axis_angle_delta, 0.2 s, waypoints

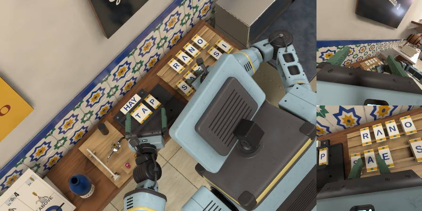R 517 -160 58, 66 -2 -75, -2 -100 1, 42. L 429 153 405, 72 -68 -12, -68 -73 10, 110. Base. Camera -101 394 1887, 33 -18 -93, -72 -69 -12

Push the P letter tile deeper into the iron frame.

right position: 0.4 0.0 -0.4
left position: 0.0 0.0 0.0
base: 0.0 0.0 0.0
